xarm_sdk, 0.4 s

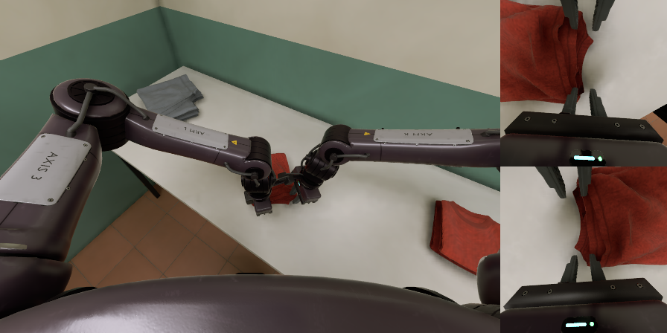R 427 -157 34, 5 14 -99, 98 20 8, 22. L 396 -41 34, 10 -10 -99, -98 -19 -8, 22. Base. Head 0 54. Camera 128 -2 638, 58 0 -82, 0 -100 0
right.set_servo_cartesian([427.1, -157.2, 33.7, 175.5, -7.4, 102.2])
right.set_gripper_position(172)
left.set_servo_cartesian([396.3, -40.6, 34.0, -175.2, -7.0, -79.4])
left.set_gripper_position(173)
base.move(0.0, 0.0, 0.0)
head.move(0.0, 54.4)

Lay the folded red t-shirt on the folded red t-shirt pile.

right.set_servo_cartesian([421.9, -163.3, 45.5, 178.6, -7.1, 101.7])
right.set_gripper_position(271)
left.set_servo_cartesian([392.4, -37.4, 45.7, -178.3, -6.7, -79.0])
left.set_gripper_position(274)
head.move(0.0, 54.3)
